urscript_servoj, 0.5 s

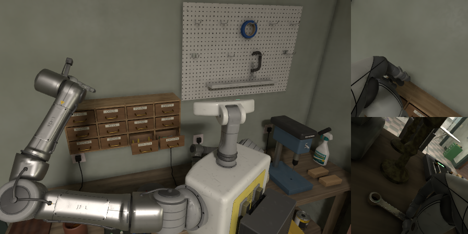R joints 31 52 -40 48 -87 98 35, 494 -450 890, -2 2 -100, -70 71 3, 0, tips 18 40 122, 19 63 124, 7 47 74, -11 43 66. L joints 80 70 -25 107 84 -64 96, 653 186 1679, 22 -88 -43, -97 -21 -8, 104, tips 9 10 133, 25 -112 135, 6 -113 135, -11 -113 131. Torso joints 913. Camera -253 567 1916, 64 -66 -39, -72 -69 0
servoj([0.5461, 0.9082, -0.6963, 0.8309, -1.5253, 1.7184, 0.6081]) # right
rq_move(255) # right
set_thumb([0.018, 0.040, 0.122]) # right
set_index([0.019, 0.063, 0.124]) # right
set_middle([0.007, 0.047, 0.074]) # right
set_ring([-0.011, 0.043, 0.066]) # right
servoj([1.3959, 1.2191, -0.4328, 1.8736, 1.4621, -1.1209, 1.6714]) # left
rq_move(0) # left
set_thumb([0.009, 0.010, 0.133]) # left
set_index([0.025, -0.112, 0.135]) # left
set_middle([0.006, -0.113, 0.135]) # left
set_ring([-0.011, -0.113, 0.131]) # left
set_torso([0.913])

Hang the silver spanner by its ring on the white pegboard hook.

servoj([0.5317, 0.9530, -0.6331, 0.9358, -1.5252, 1.7755, 0.6788]) # right
set_thumb([0.018, 0.047, 0.119]) # right
set_index([0.020, 0.055, 0.120]) # right
set_middle([0.007, 0.048, 0.069]) # right
set_ring([-0.011, 0.045, 0.062]) # right
servoj([1.3926, 1.2203, -0.4323, 1.8768, 1.4609, -1.1189, 1.6725]) # left
set_torso([0.914])
